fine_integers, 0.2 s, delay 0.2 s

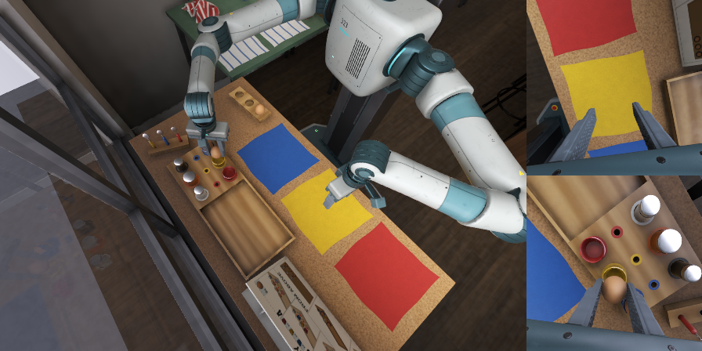R 680 -14 102, 0 -1 -100, 79 -61 0, 43. L 436 380 166, 0 -1 -100, 100 1 0, 66. Base. Camera 767 482 892, -22 -37 -91, -86 52 -1
68016,-1377,10193,28122,13903,-95,4265,43614,37986,16555,22091,22248,-85,6639,0,0,0

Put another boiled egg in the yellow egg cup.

68296,-1183,8093,28113,13898,40,4036,43609,37968,16549,22094,22250,-80,6639,12,1,1
